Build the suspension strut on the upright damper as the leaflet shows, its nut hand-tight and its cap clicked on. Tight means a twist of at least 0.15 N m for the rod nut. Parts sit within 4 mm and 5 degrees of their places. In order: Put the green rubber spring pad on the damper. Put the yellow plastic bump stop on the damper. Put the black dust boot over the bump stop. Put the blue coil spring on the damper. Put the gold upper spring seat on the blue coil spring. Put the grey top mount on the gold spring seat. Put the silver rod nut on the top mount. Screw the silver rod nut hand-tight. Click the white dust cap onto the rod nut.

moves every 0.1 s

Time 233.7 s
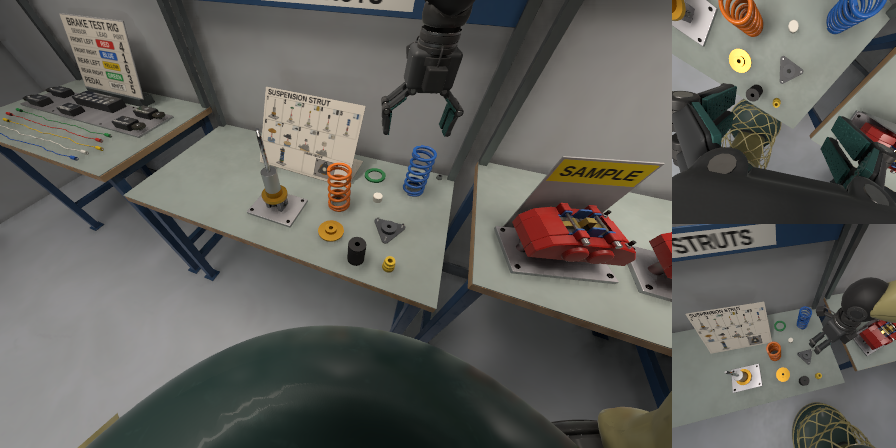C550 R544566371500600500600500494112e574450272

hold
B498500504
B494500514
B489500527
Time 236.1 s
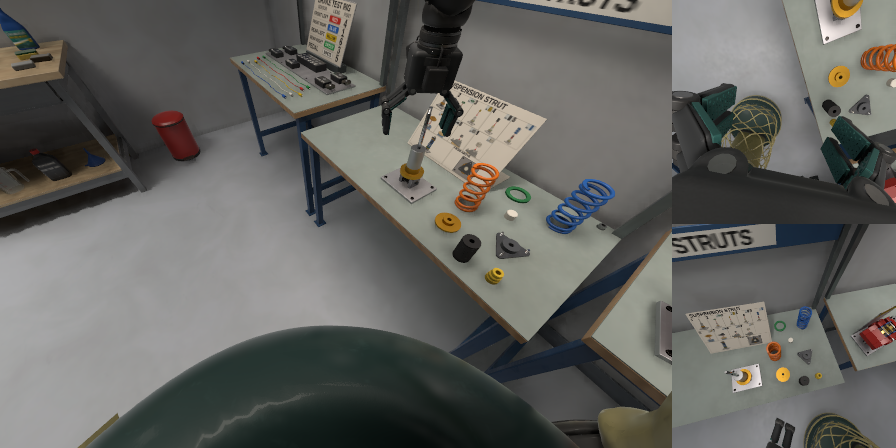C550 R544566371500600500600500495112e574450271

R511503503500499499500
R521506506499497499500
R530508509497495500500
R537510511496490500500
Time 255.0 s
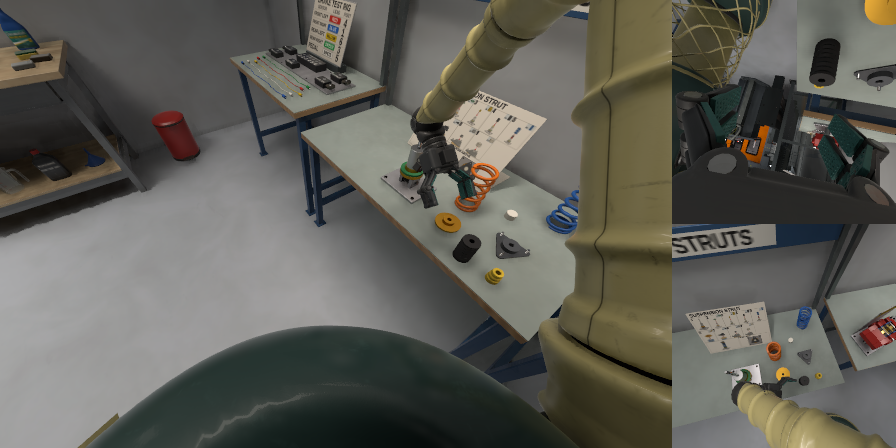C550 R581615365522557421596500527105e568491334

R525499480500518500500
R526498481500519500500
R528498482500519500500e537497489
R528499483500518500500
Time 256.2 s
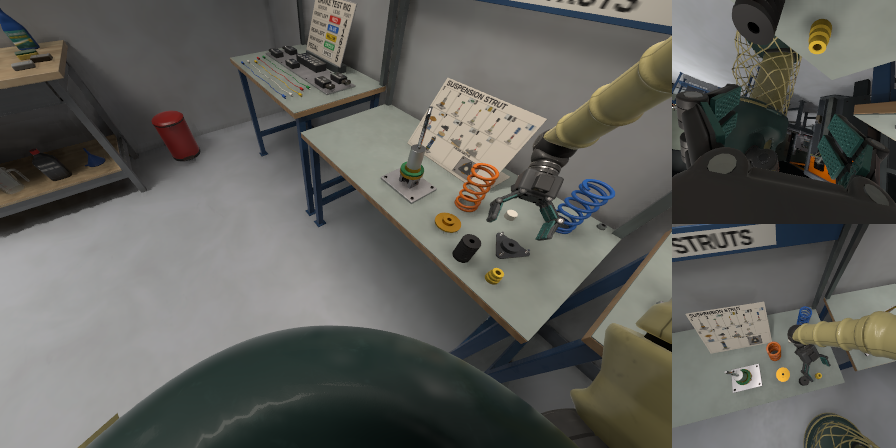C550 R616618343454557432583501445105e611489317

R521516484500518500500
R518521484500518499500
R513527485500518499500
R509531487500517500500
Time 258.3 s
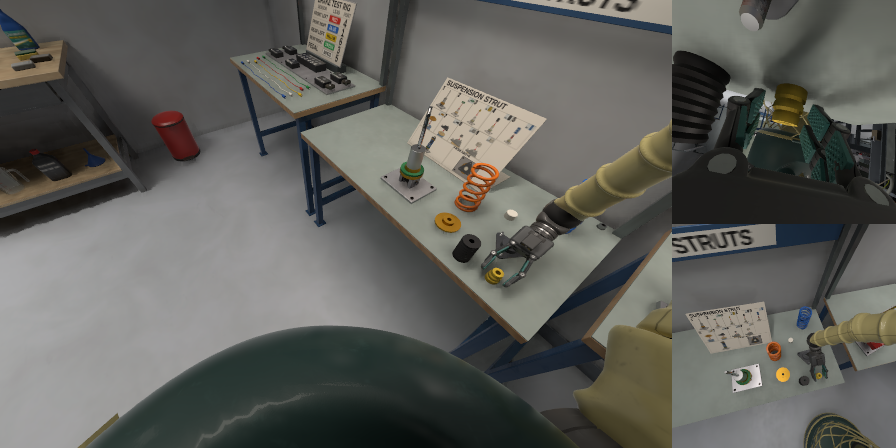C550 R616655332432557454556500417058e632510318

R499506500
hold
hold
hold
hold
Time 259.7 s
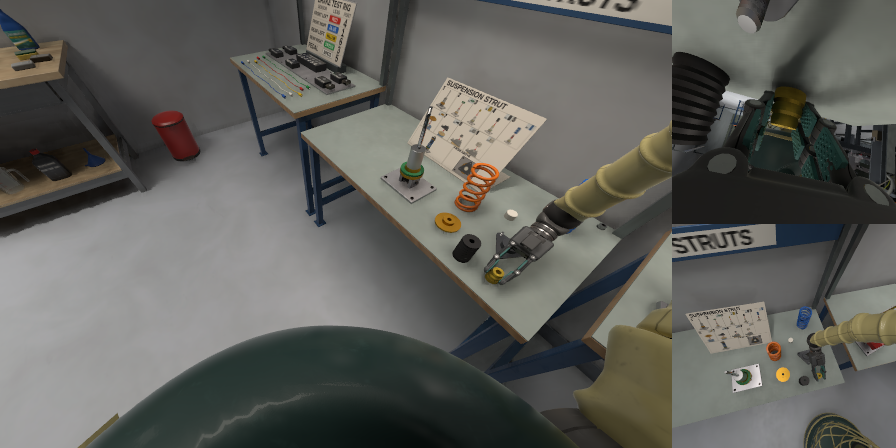C550 R616654332432557454556500417035e632511318

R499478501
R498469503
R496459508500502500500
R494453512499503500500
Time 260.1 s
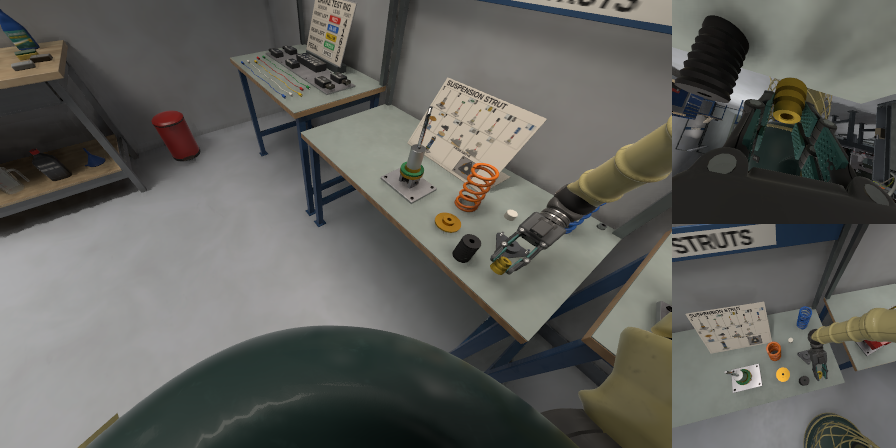C550 R615639335431558456554500416035e629501313

R491452517499504500500
R489453521500506500500
R487455525500506501500
R486457528500506501500
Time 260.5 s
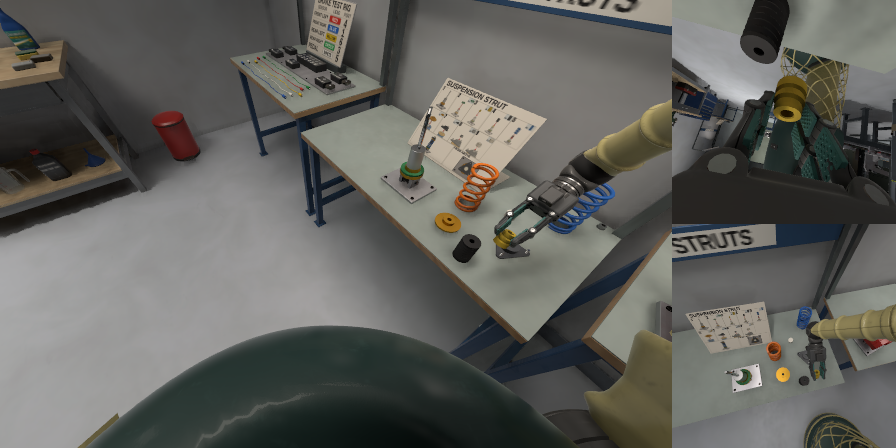C550 R611619344428558462547500412035e622488307

R484460532499506501500
R483463535499506501500
R482466537500507501500
R481468538500507500500
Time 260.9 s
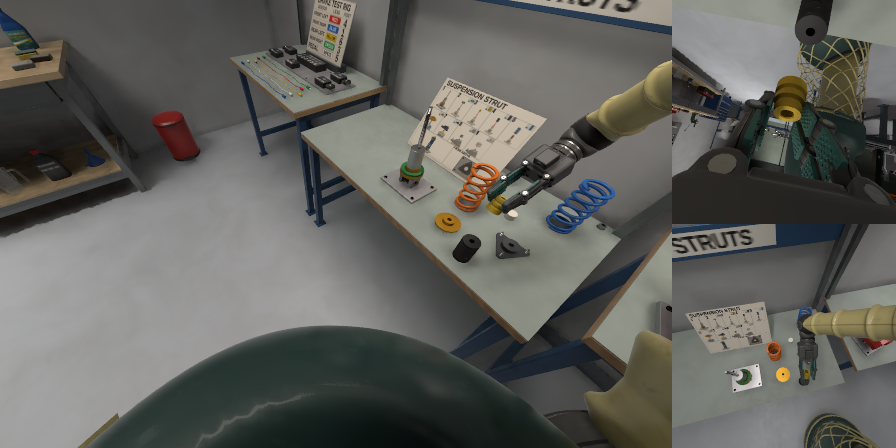C550 R604603360425557468539500408035e615481305

R481470539500506500500
R480471541501506501500
R479473542501507501500
R480474542500507500500
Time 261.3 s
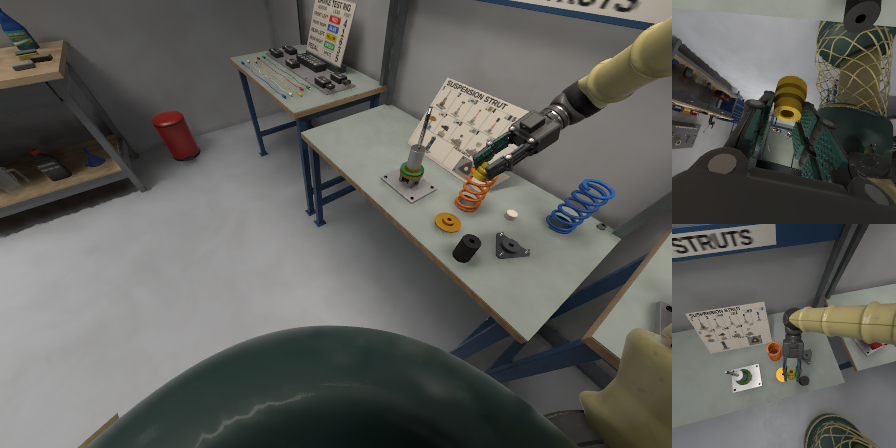C550 R596590377422558475530500405035e608479307

R479476542500507500500
R478477543500507501500
R478478543501507501500
R479478544501507501500e484504514
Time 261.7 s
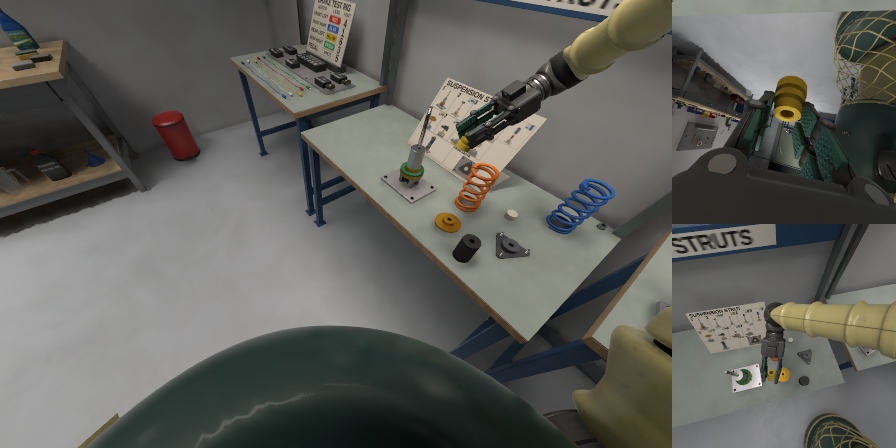C550 R587580396420557482521500402035e602480312

R479478544500507500500
R478480544500507500500
R478481544501506501500
R479483544501506501500
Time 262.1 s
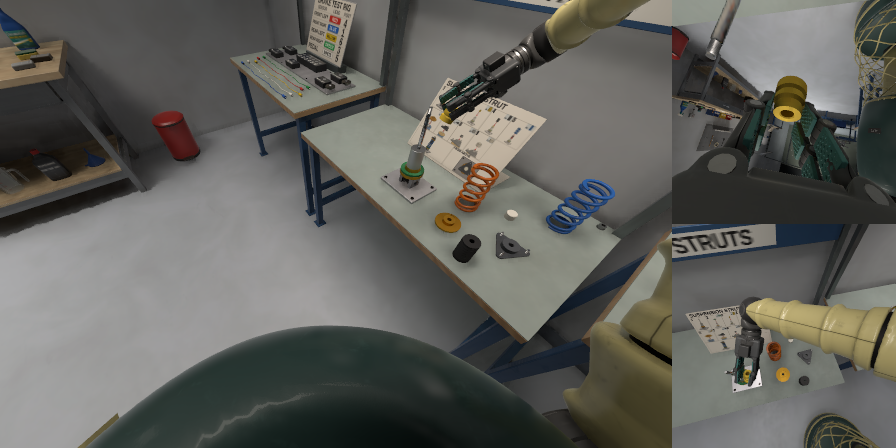C550 R579572413419557488514500401035e595483319

R480487541500506500500
R481490537500505500500
R485496530
R489502523501502501500e492513514
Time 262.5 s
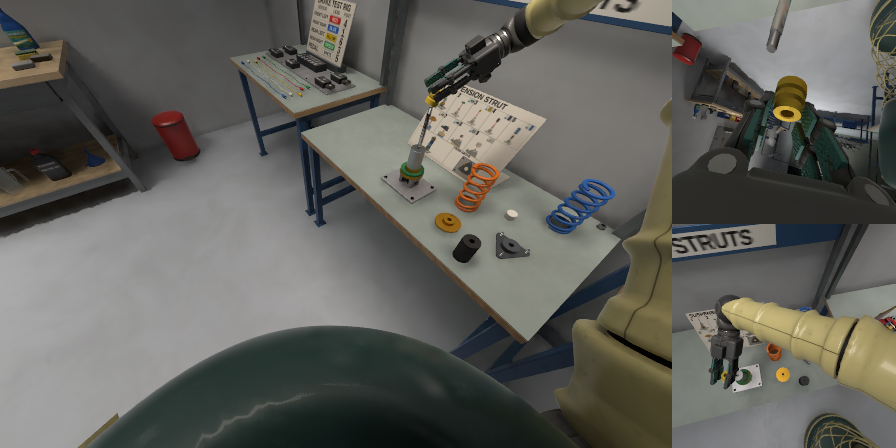C550 R571567430418557493508499400035e590488326

R494507514
R497508506
R499504502
hold
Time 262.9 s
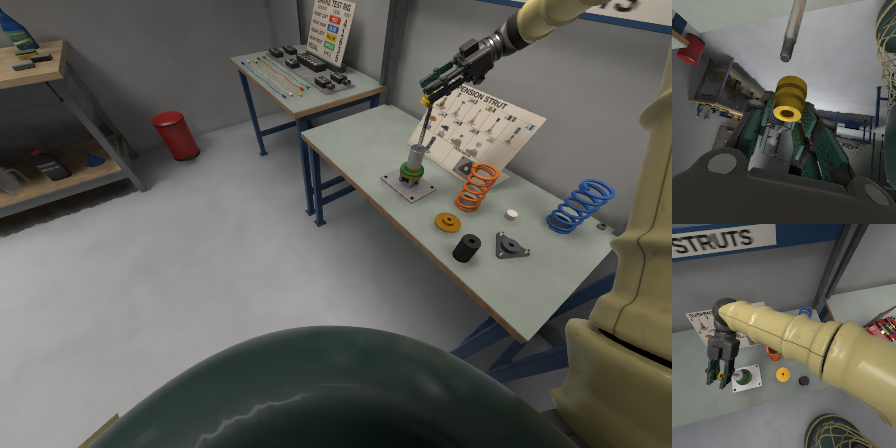C550 R570570433418557494507500400035e589491329

hold
R499500500
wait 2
R501500501500500496500
R502500503501500493500
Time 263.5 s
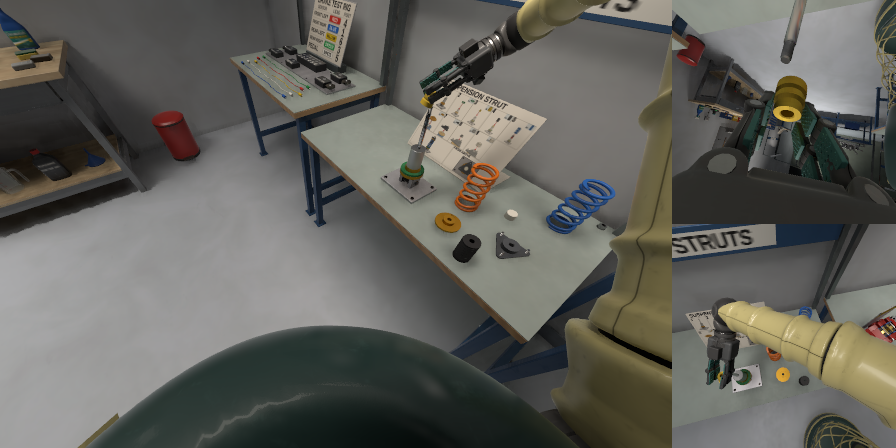C550 R570570433419559494507500400035e588491329

R501500505501500489500
R501500505501500485500
R502501506501500482500
R502501506501500483500
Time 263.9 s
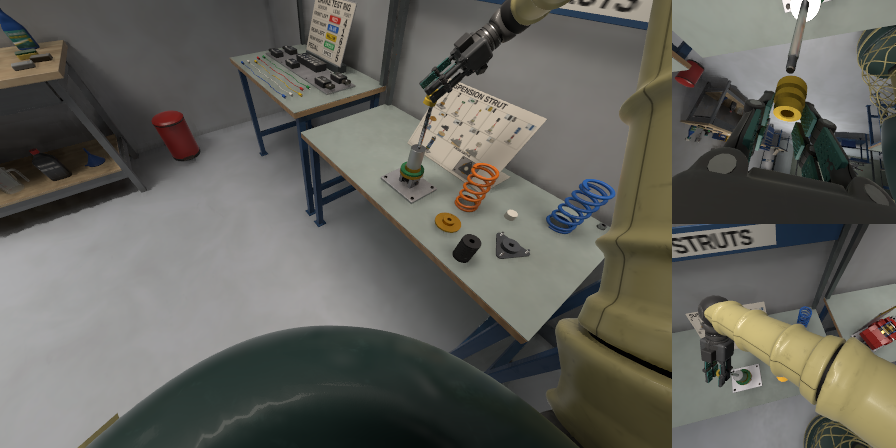C550 R572570435430571495507500400035e578489330

R501501505501500487500
R501501504501500491500
R501501502501500495500
hold
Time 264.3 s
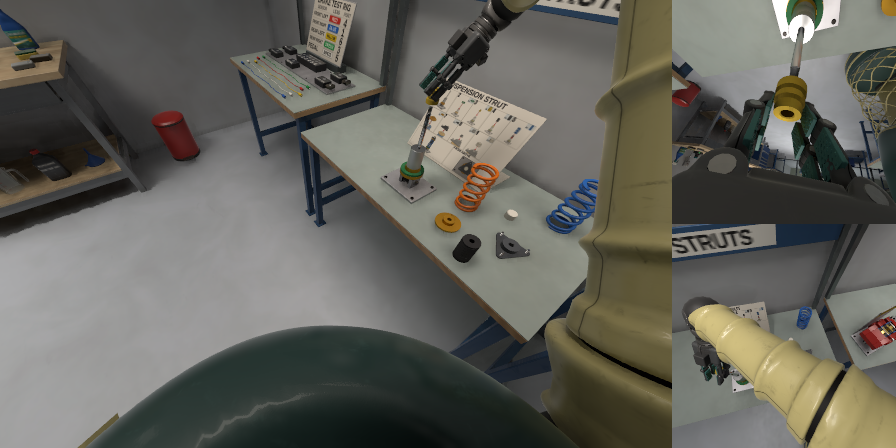C550 R572571437444583496506500400035e571487330

hold
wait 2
R500500500
R501502499
R501505499
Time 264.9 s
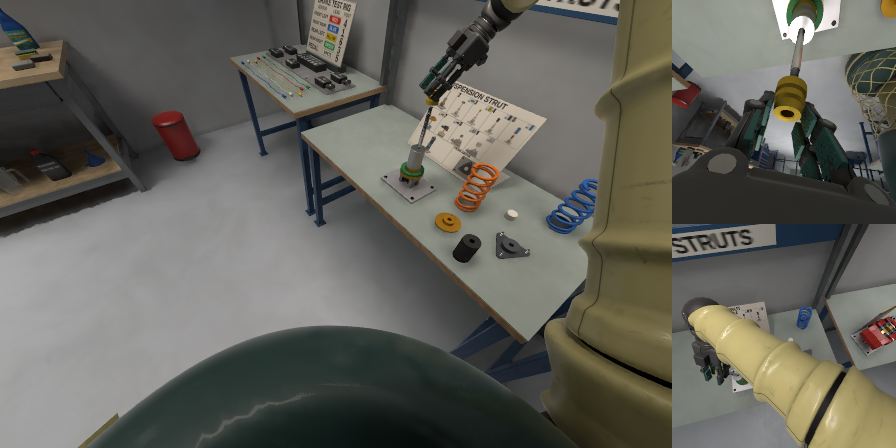C550 R573571437444583497507500400035e571487330

R500508500
R499509500
R499509500
R500509500
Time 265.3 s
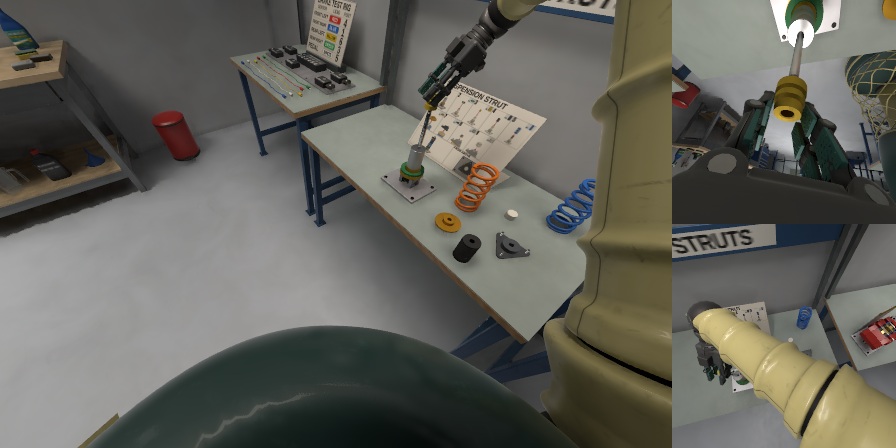C550 R573575437444583496507500400035e571489331

R500511499
R500515499
R500518500
R500523500
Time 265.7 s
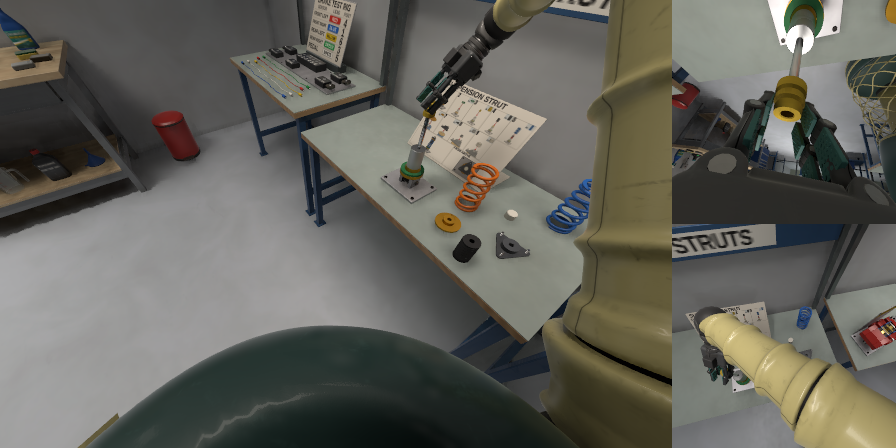C550 R573581437444583497507500400035e572490333

R500529499499500501500
R500532499499500503500
R501533499500500504500
R501533499500500505500
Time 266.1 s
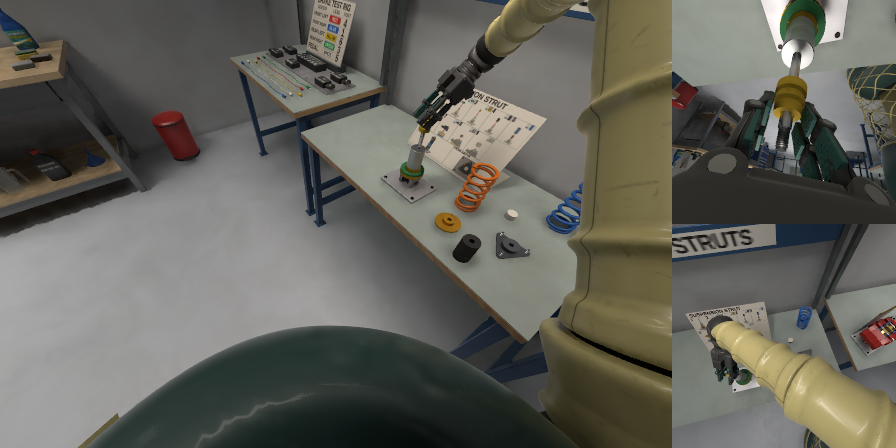C550 R573595437441581496507500400035e576496336

R500530499499500505500
R500527499
R500521499
R499515499500500501500
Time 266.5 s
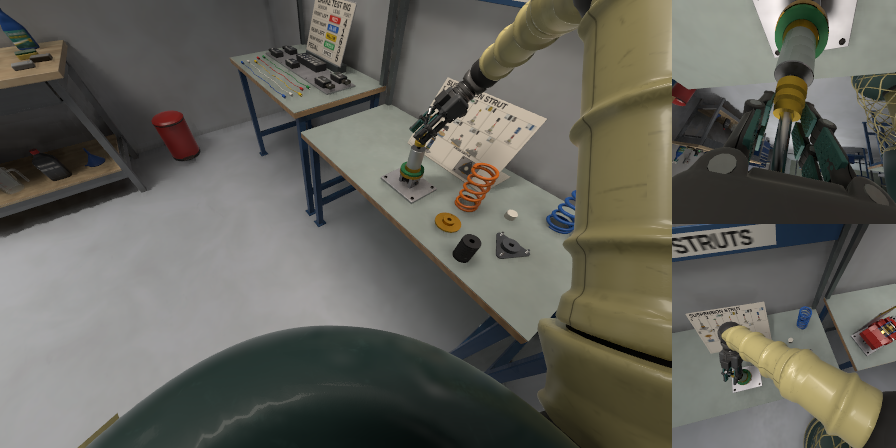C550 R573607437438578496507500400035e580503340

R499511499
R500507499
R500503499
hold
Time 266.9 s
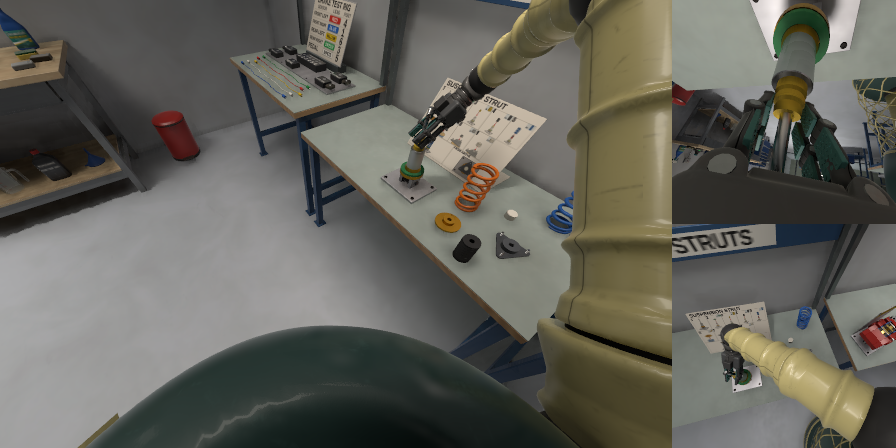C550 R573610437437578496507500400035e581504341

hold
R500500500500500500500
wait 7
R500500500500500500530
hold
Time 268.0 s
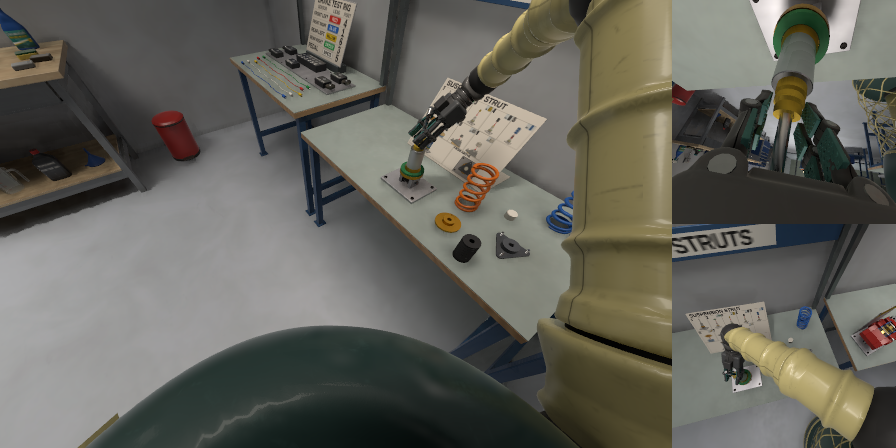C550 R573610437437578496507500400051e581504341

hold
hold
hold
hold
R503496499500500500510
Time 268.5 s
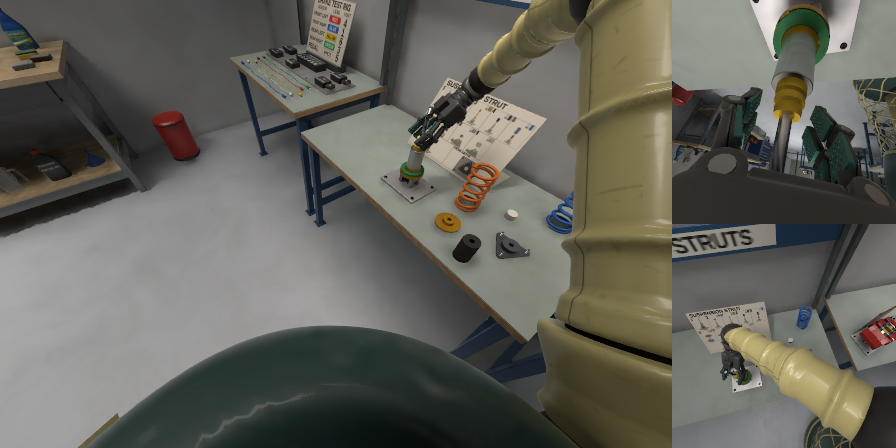C550 R574610437437578496507500400065e581504341

R508492499499500499500
R516485498
R524479495
R533475488500499499500
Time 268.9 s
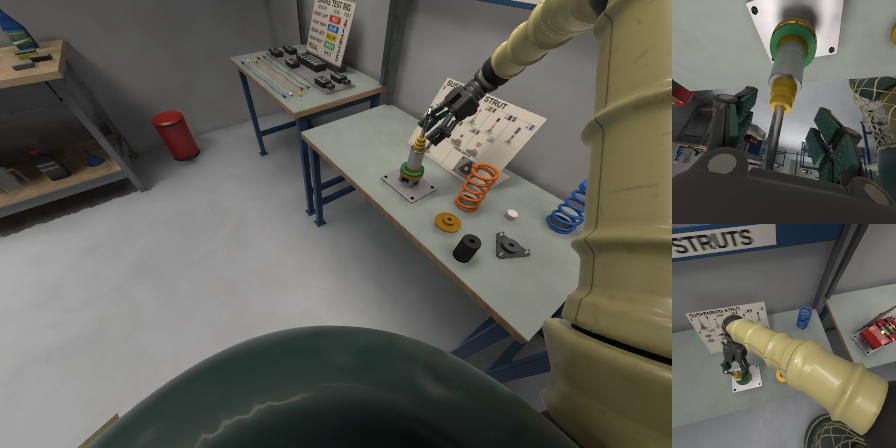C550 R582603436438578495507499400075e584502339

R537475479501496498500
R533484469501491495500
R527494462501487491500
R521503460501485489500
